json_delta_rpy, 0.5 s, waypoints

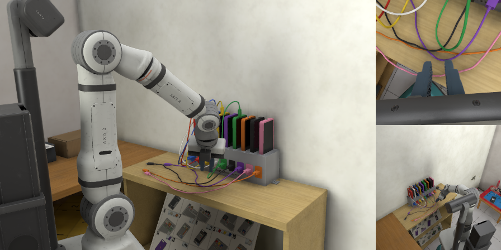R 432 123 90, 24 43 -87, 78 -61 -9, 18. Camera -184 -921 532, 45 86 -24, 88 -47 -4

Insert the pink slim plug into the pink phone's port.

{"arm": {"position": {"x": -87.4, "y": 152.2, "z": -17.0}, "rotation": {"roll": 10.2, "pitch": -9.5, "yaw": 29.3}}}
